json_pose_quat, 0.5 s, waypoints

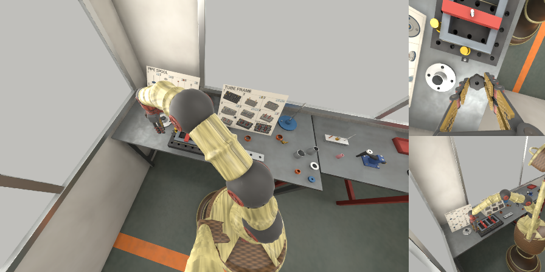R 502 512 140, 0 0 -100, -99 -14 0, 39. Base. Camera 44 204 890, 49 3 -87, 7 -100 0
{"arm": {"position": [0.502, 0.512, 0.140], "rotation": [0.002, 0.754, -0.657, -0.002], "gripper": 0.039}, "base": [0.000, 0.000, 0.000]}

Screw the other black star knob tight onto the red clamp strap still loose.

{"arm": {"position": [0.516, 0.435, 0.146], "rotation": [0.004, 0.960, -0.281, -0.001], "gripper": 0.028}}
